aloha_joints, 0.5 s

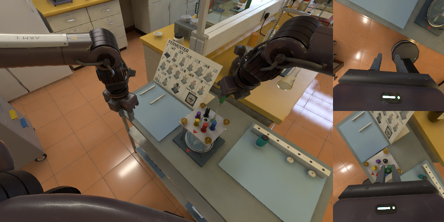R joints 110 32 -105 97 -63 2 126, 577 -61 344, 35 22 -91, 52 -85 0, 17. L joints 120 59 -125 115 -76 10 -48, 430 279 271, 0 0 -100, -19 -98 0, 37. Torso joints 825. Base. Camera 129 23 750, 60 18 -78, 29 -96 0
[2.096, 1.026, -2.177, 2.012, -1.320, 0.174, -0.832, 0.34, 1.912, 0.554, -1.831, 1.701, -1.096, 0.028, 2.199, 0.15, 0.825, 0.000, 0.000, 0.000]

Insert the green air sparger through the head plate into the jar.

[2.096, 1.026, -2.178, 2.012, -1.320, 0.174, -0.832, 0.34, 1.890, 0.555, -1.839, 1.702, -1.079, 0.008, 2.194, 0.00, 0.825, 0.000, 0.000, 0.000]
